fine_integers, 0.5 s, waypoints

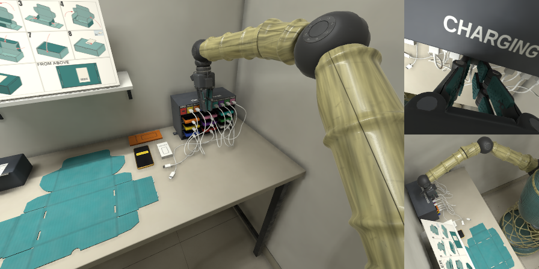R 890 11 178, -14 -7 -99, 45 -90 0, 15. Base. Camera 139 2 531, 83 3 -56, 3 -100 0
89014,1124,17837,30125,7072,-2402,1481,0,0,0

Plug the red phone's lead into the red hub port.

88940,1102,18006,30127,7073,-2405,2981,-9,0,-3
